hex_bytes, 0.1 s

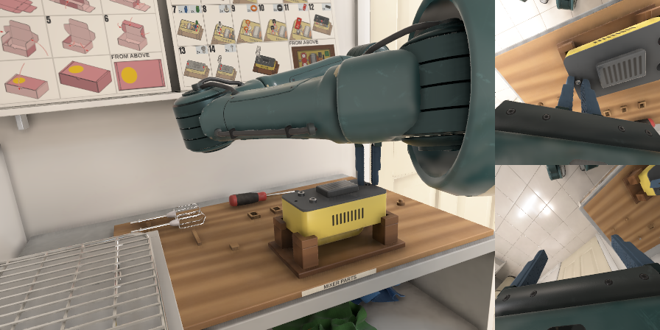R 485 -23 614, 0 100 0, -99 0 16, 110. L 210 199 607, 0 100 0, -97 0 23, 13. Base. Camera 1213, -2 25 97, 100 9 0

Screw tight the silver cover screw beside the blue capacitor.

8008008008008008000008018067FD8037FB529E0D800800800
